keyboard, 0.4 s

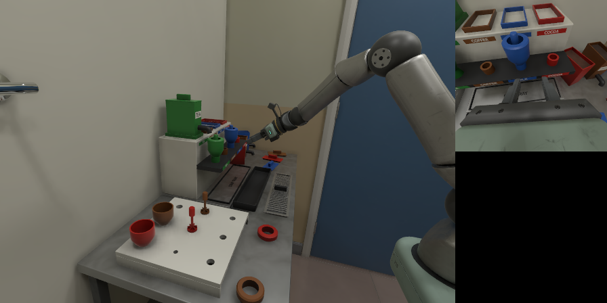R 111 246 920, -77 54 33, 38 -3 93, 45. Base. Camera 437, 1 31 95, 100 -3 0

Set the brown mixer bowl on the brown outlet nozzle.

> d8 f7 s93 i3 q7 j2 z31
